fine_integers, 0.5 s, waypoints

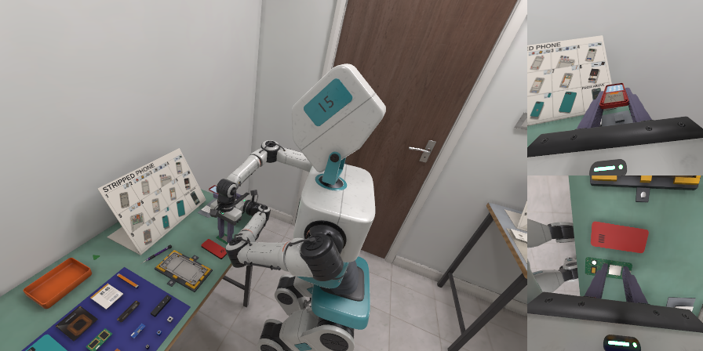R 437 12 13, 0 0 -100, 97 -22 0, 35. L 569 -179 85, 98 -22 -1, -22 -98 0, 47. Base. Camera 89 710 807, 24 -82 -51, -94 -33 9
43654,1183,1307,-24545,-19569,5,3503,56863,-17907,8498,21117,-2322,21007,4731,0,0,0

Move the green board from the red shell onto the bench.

43758,1117,2445,-24541,-19573,1,3434,56863,-17911,8496,21123,-2312,21007,3749,-3,3,2
